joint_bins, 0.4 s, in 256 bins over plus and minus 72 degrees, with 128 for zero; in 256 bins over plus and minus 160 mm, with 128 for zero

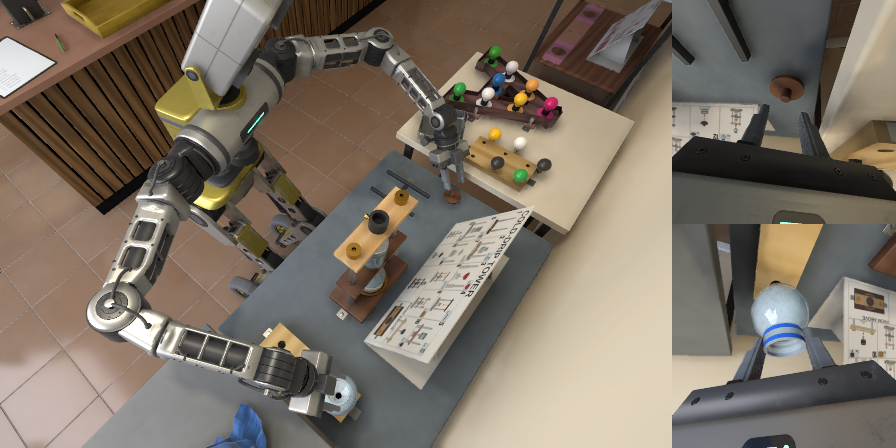R joints 103 73 -111 86 96 -52 -3, 540 -432 882, 48 13 -87, -26 97 0, 51. L joints 78 52 -95 78 92 -40 -11, 600 270 791, 48 -32 -82, 56 83 0, 41. Torso joints 332. Base. Camera 586 -487 1729, -23 43 -87, 90 44 -2

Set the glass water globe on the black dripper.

145 131 136 141 127 105 136 96 128 128 128 128 128 128 128 94 128 128 128 128
